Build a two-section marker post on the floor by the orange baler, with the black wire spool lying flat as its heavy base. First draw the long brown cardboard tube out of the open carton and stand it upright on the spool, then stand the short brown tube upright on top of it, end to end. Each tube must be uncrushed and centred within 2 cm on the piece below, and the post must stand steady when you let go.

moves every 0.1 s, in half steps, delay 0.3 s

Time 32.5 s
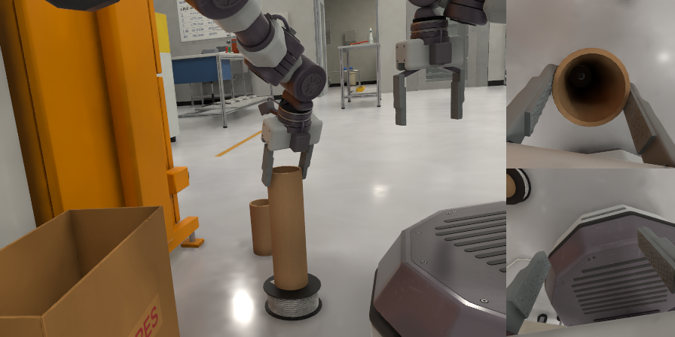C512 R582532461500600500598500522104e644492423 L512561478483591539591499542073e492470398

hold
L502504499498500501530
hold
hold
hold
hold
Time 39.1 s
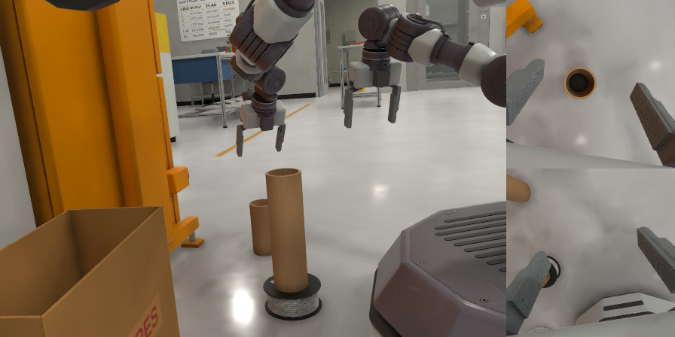C512 R569542522495597525598500522104e623518462 L499560557485587547595500531103e508490460

R500544500e500546500 L502544499e504546502
R502546499e500546497 L500544500e504546502
R502546499e500546497 L502544499e504544502
R502544499e500544500 L502542499e504544502
R500540500e500544500 L502540499e504544502
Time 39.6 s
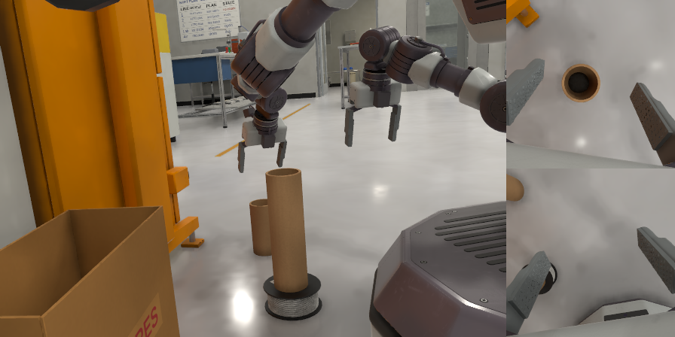C512 R569553522495597525598500522104e622529462 L499571557485587547595500531103e508502460

R500542500e500544500 L500540500e502544503
R500542500e498546501 L502540499e501544502
R500536500e498544501 L502536499e498544501
R502528499e497538502 L500528497e498538501
R502518499e498528501 L499518498e501526502
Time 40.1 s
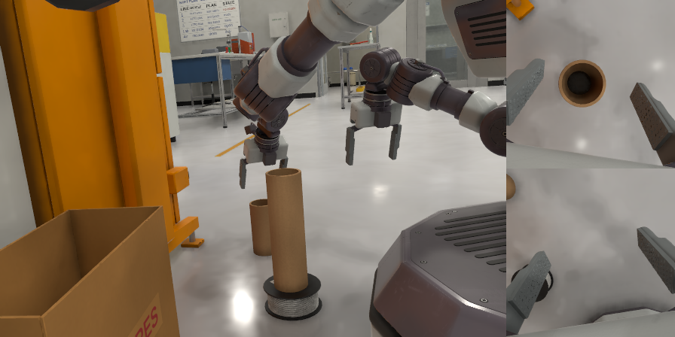C512 R569565522495597525598500522104e622541462 L499583557485587547595500531103e508513460

R502510499e500514500 L500508500e501514502
R500504500
hold
hold
hold
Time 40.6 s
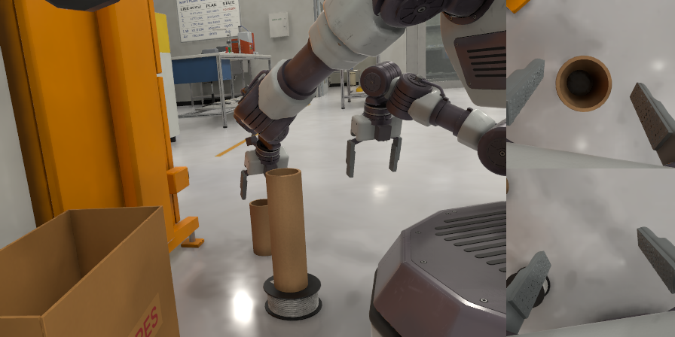C512 R569570522495597525598500522104e622547463 L499588557485587547595500531103e507519460

L500516500
L500534500
L500546500
L498544501
L498542501
L500536500
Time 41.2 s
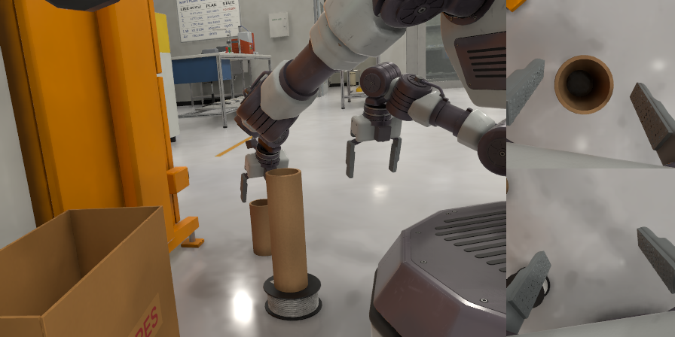C512 R569570522495597525598500522104e622547463 L499593557485587547595500531103e510520460

L499520498
hold
L500498500
hold
hold
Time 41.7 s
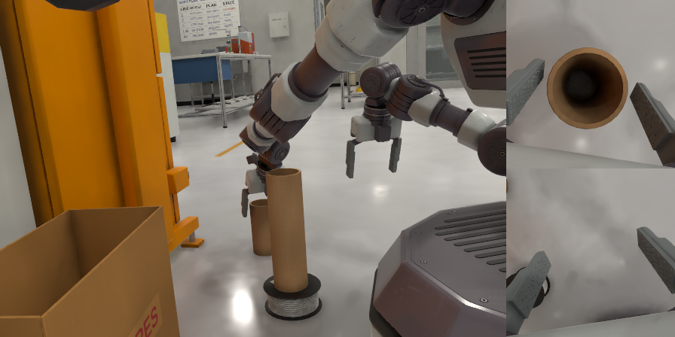C512 R569570522495597525598500522104e622547463 L499602558485587547595500531103e514521463

L501496497
hold
hold
L500498497500500500468
hold
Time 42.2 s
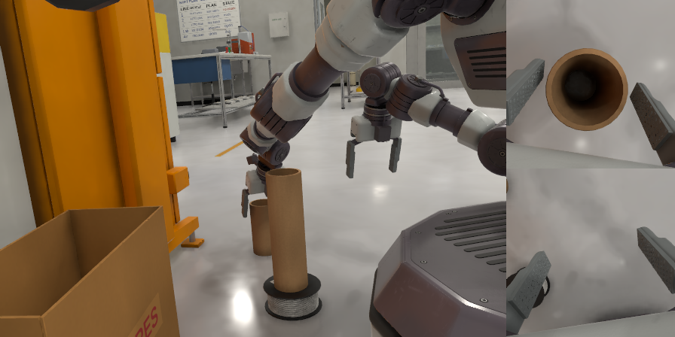C512 R569570522495597525598500522104e622547463 L499602558485587547595500531103e514521463

hold
L502496499
hold
hold
hold
